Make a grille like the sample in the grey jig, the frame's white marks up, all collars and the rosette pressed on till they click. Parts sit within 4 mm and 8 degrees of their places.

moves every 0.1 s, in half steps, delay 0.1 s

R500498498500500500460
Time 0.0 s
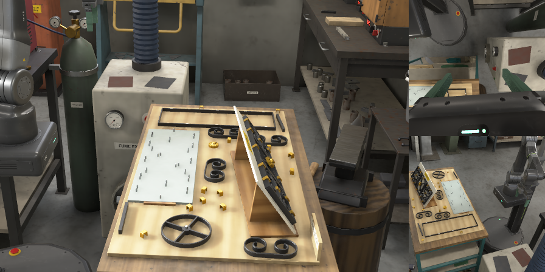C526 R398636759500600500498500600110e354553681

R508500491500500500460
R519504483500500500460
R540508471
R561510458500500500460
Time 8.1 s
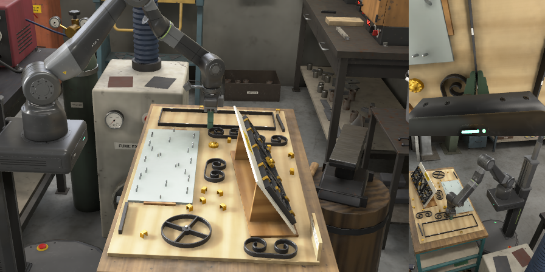C526 R511711698500600500504500600004e446586692

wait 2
R498482498
R497464495500498500500
R495452485502488498500
R491450470504476499500
R488464453502468498500
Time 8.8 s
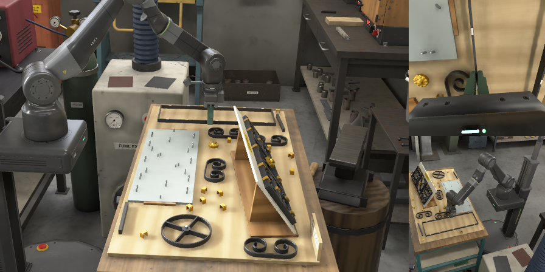C526 R510703694500600499493501600004e442581689

R486480441502466498500
R485490436502466500500
R483494436502466500500
R483496438502466500500
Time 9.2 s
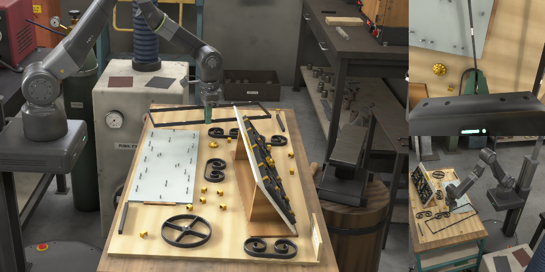C526 R507701683500600500469500595004e440578682

R483496438502466500500
R483496438502466500500
R483496436502466500500
R483496436502466500500
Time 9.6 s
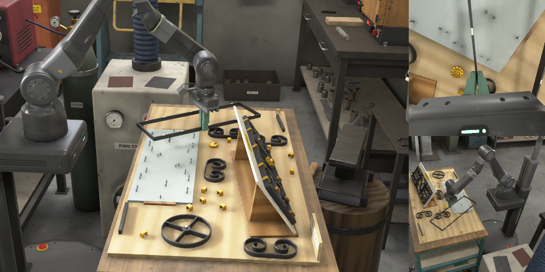C526 R504701669500600500444500583004e439576675

R483496438502466500500
R483496438502466502500
R483496438502466502500
R483496438500466502500
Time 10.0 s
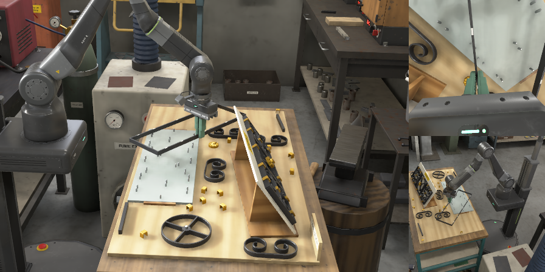C526 R500701653500600500421499561004e438575667

R483494438500466502500
R483494438502466502500
R483496438502466500500
R483496438502466500500
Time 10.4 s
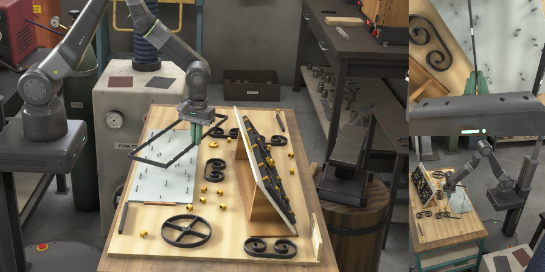C526 R497701639500600500407500537004e437574660

R481496440500466502500
R483500440500466502500
R484502442500468502500
R489506459500476502500
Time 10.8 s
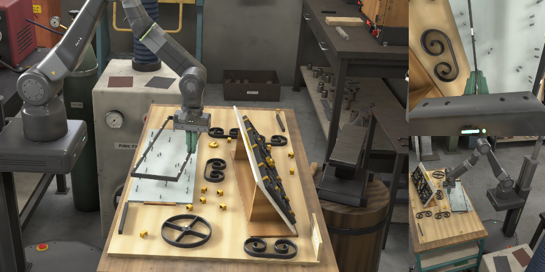C526 R494701625500600500401500511004e437574653

R492510478500486502500
R495508493
R496502499502498502500
R498498502501500504500
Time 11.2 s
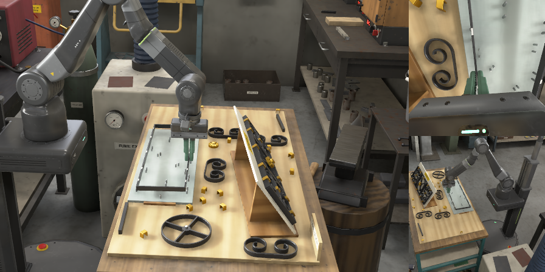C526 R493704622500600499400500504004e438576651

R498496502
hold
hold
hold
hold
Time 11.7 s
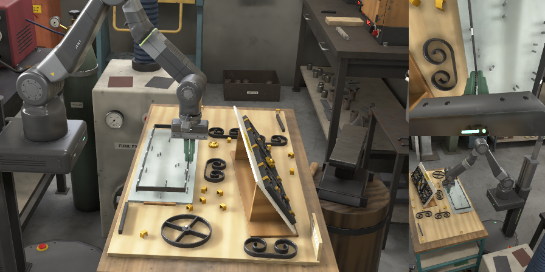C526 R493704622499600499400499504004e438576651

R497494504
hold
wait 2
R497502504501500504500
R495508505503500505500
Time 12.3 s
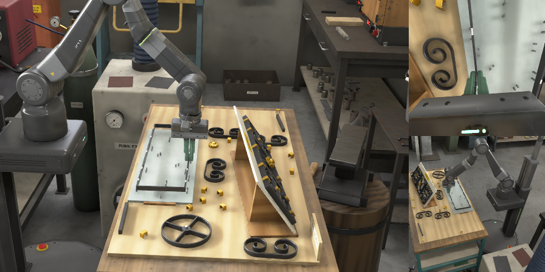C526 R493704623499600499400499504004e439576651

R497512504
R498510502
R498510502
R496510501
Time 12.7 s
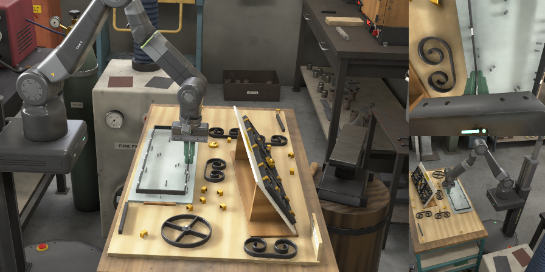C526 R493707623498600500400498504004e441578651

R496508501
R498504502
hold
hold
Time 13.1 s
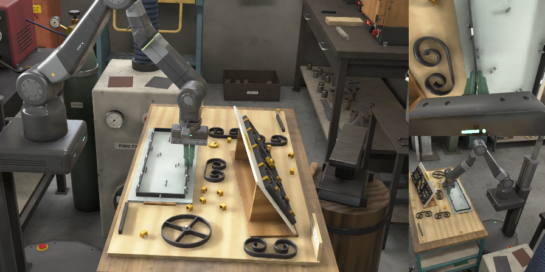C526 R493709623498600501400498504004e442579651

R498502500500500500510
R498502500500500500508
hold
hold
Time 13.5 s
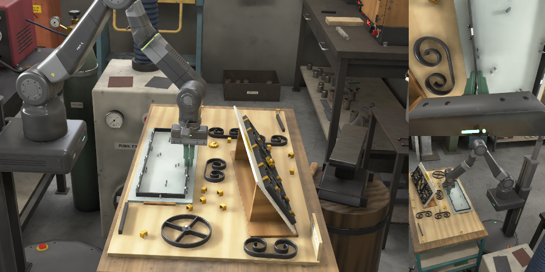C526 R493709623498600501400498504012e442579650

R498502502
hold
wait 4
R498484502
R494468497
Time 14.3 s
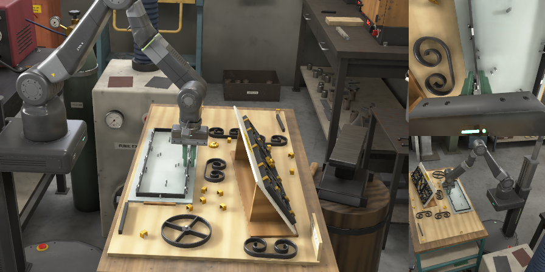C526 R493709623498600501400498504012e441578651

R479460472500498500500
R462464442498498500506
R452478420
R445492411500500498500
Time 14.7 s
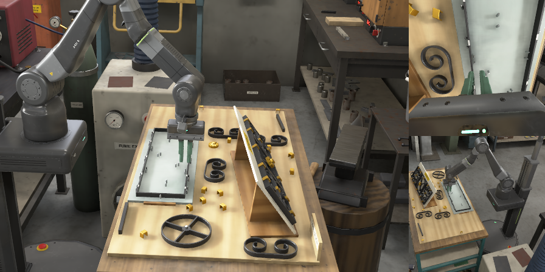C526 R487701615498600500400498503012e434574646

R442498406
R442498406498498500500
R442498406
R442498408
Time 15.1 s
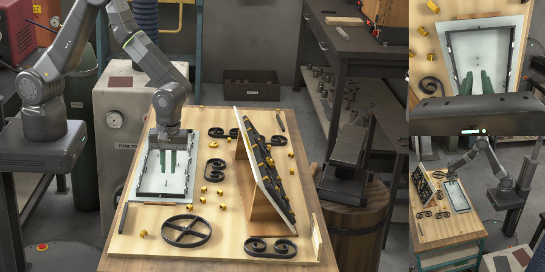C526 R475701594499600500400499502018e429573634

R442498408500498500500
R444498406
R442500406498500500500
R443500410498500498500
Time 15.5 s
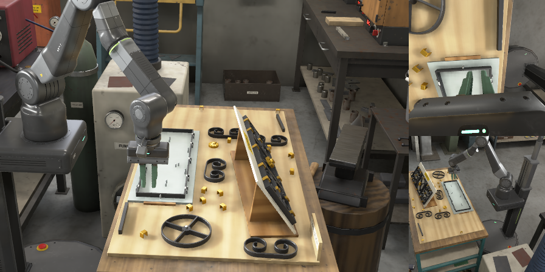C526 R462701573499600501400499501018e423575622

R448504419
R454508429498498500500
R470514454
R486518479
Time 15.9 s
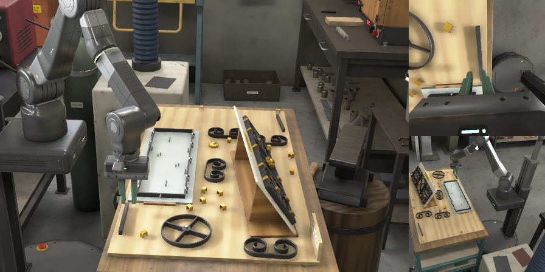C526 R452703555500600500400500501018e420579612

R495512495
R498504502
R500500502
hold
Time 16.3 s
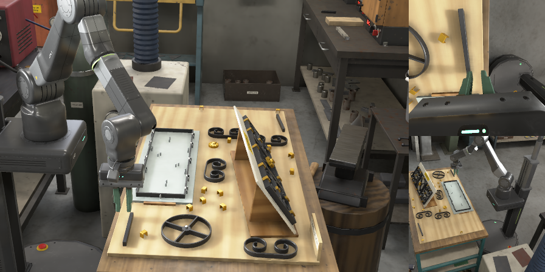C526 R451705554500600500400500501018e420580611

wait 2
R501492494
R503486482
R508486465500502500500
R513490452
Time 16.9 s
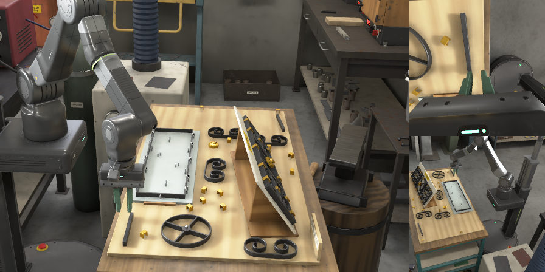C526 R452704551500600500400500501018e421581609

R514496446500502500500
R513502450
R508508469
R503510486
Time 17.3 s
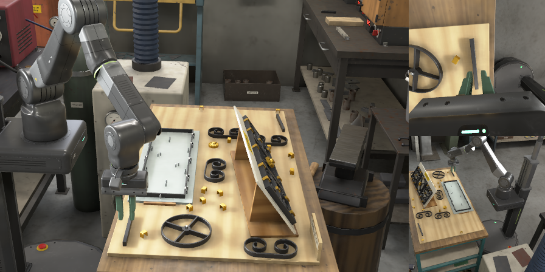C526 R455703539500600500400500502018e422587603

R500508498
hold
hold
R498498502
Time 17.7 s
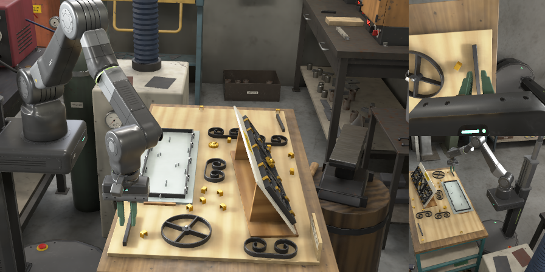C526 R455705538500600500400500502018e423588603

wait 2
R499490514
R500484524
R498492524
R498508520
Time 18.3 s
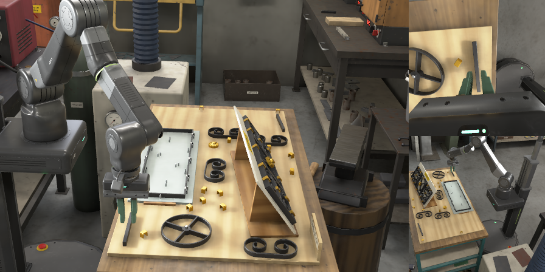C526 R455704542500600500400500502018e422586605

R500508512
R499504506
hold
hold
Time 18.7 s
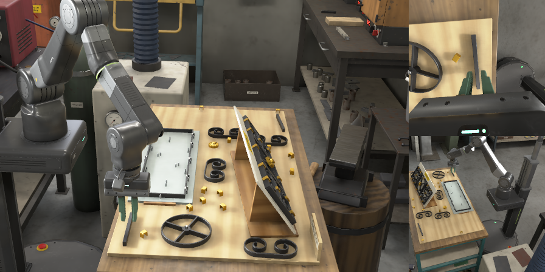C526 R456705543500600500400500502018e423586605

hold
R498506498500502500500
R499514494
R499518496
R498516500
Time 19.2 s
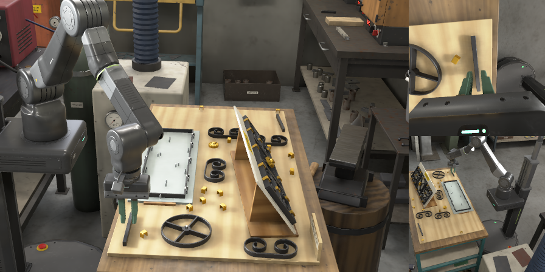C526 R456708542500600500400500503018e424588604

R498512502
R497508504
hold
R500498502
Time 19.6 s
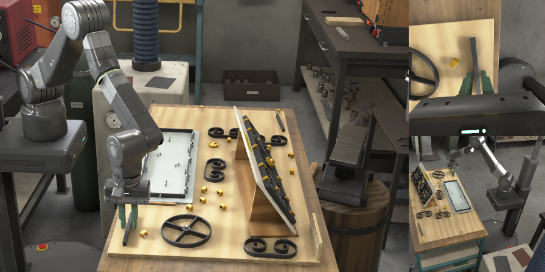C526 R455710542500600500400500503018e424589603

R500498502498500500482
hold
hold
hold
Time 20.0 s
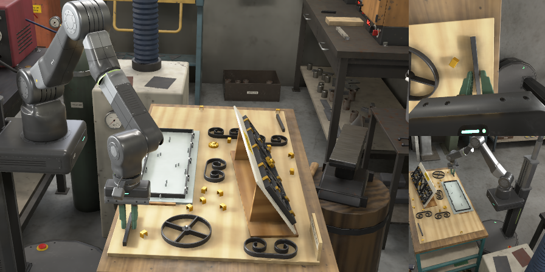C526 R456710542500600499400500503009e424589603

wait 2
R498480500
R499462504500502500500
R503452527500514498500
R509454552502526500500
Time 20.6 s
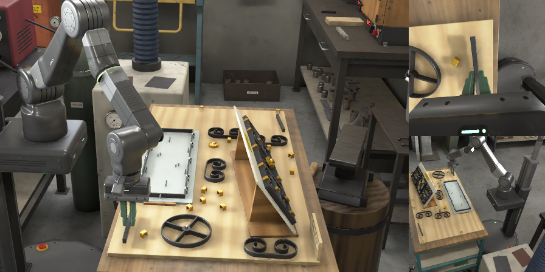C526 R456704544500600500400500508009e423585607

R515468572502532500500
R519486585500536500500
R518496591500536500500
R518496591502536498500
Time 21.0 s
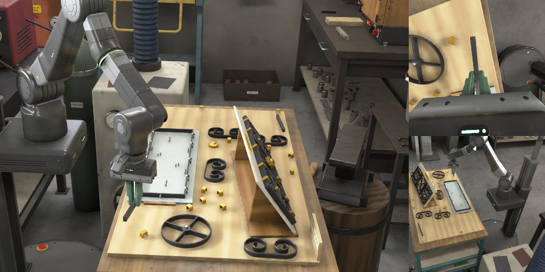C526 R460700559500600500405500530009e423577618

R518496589502538498500
R518496589502538498500
R520496591502536498500
R518496591502536500500
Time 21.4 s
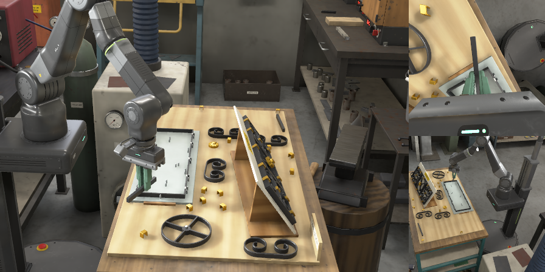C526 R464700579501600501417500556009e424572628

R518498589500538500500
R518498589500538498500
R518496591502536498500
R518496591502536498500
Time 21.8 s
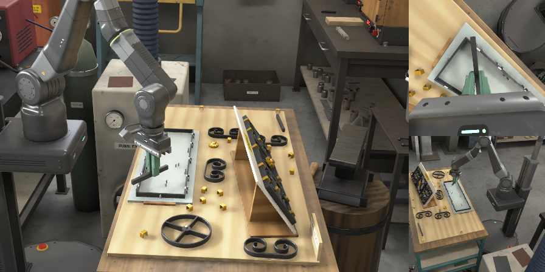C526 R469700598502600501436500577009e425569639

R520496589502538498500
R518496589500538498500
R518496589500536498500
R518498591502536498500
